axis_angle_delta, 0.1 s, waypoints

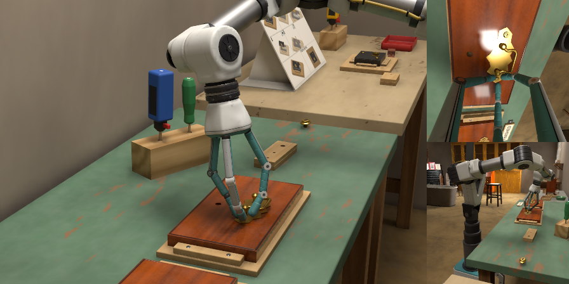R 406 204 891, -24 8 -97, -93 26 26, 14, tips 0 -12 199, 13 7 199, -12 7 199. Base. Camera -45 1257 1428, 41 -85 -33, -90 -44 1

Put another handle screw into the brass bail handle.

position: 0.0 0.1 0.1; gripper: 2.0; thumb: 0.0 -0.8 0.0; index: 0.2 0.1 0.0; middle: -0.3 0.1 0.0
base: 0.0 0.0 0.0
